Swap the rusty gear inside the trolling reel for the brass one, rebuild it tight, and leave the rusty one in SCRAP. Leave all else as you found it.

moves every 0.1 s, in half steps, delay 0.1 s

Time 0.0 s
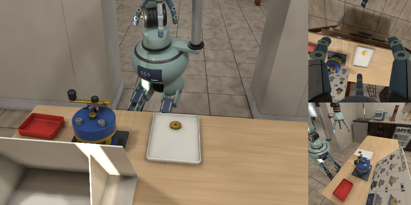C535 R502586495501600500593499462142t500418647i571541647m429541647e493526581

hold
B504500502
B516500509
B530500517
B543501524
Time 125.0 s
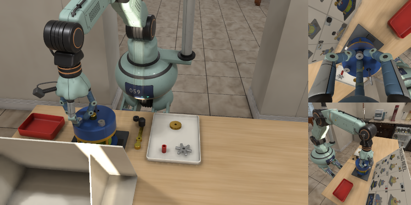C535 R445628415500600500499500600021t500481646i516509647m484510647e466555499

R500502500500474500500t500499500i495497500m505497500
R500502500500462500500t500503499i496497498m504497498
R500502500500446500500t500507497i492494495m509495495
R500502498500430500500t500511495i487491491m514493491
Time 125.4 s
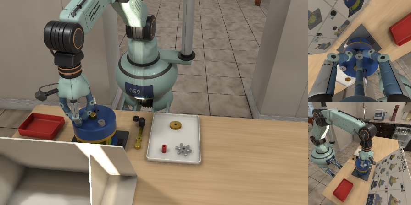C535 R445628415500600500476500597017t500482646i513509647m486507647e466555499

R500500498502410500500i487491492
R500500498502392500500
R502500498500386500500
R502500500500382500500
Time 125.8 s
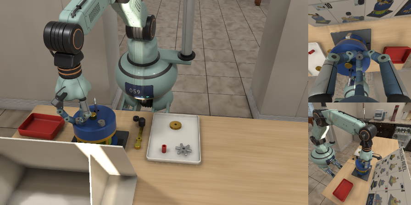C535 R445629415500600500418500557015t500484646i512509646m487507646e466555499

R502500500502382500500m514494493
R502500500502384500500
R502500500502384500500
R502500500502382500500
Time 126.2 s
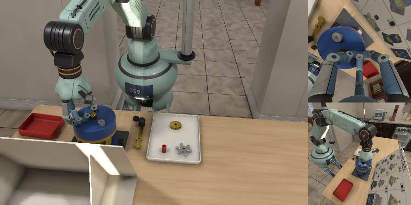C535 R445628415500600500404500472015t500484646i512509646m487507646e466555499

R502500500502382500500
R502500500502384500500
R502500500502384500500
R502500502502382500500
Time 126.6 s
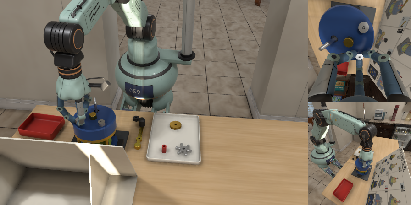C535 R445628415500600500461500408015t500484646i512509646m487507646e466555499

R500500502502380500500i489490493m515495493
R500500502502382500500
R500500502502382500500
R500500502502384500500
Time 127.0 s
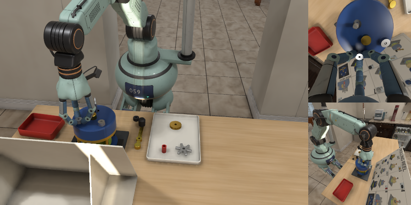C535 R445628415500600500548500412015t500484646i512509646m487507646e466555499

R500500502502384500500
R500500502502384500500
R500500502502382500500
R500500500500382500500
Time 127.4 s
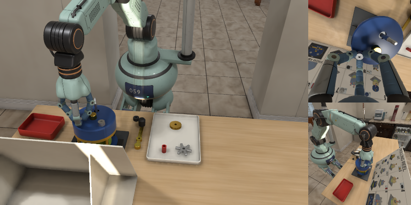C535 R445628415500600500598500481015t500484646i513509646m487507646e466555499

R500498500500382500500
R498498502502382500500
R498498500502382500500
R500496500500390500500
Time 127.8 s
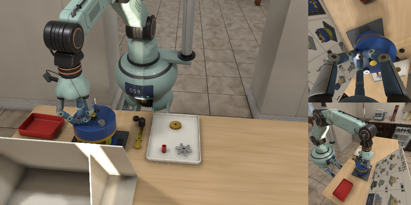C535 R445628415500600500576500565015t500484646i514508646m488508646e466555499

R500496500500432500500
R498498500500476500500
Ri486493493m512494494
hold
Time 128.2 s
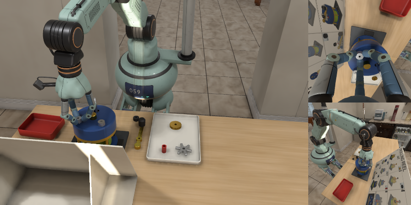C535 R445628415500600500543500590015t500484646i514508646m489508646e466555499

R500496500
R500476500
R498454502500508500500
R493454516500544500500i486492492m512493493
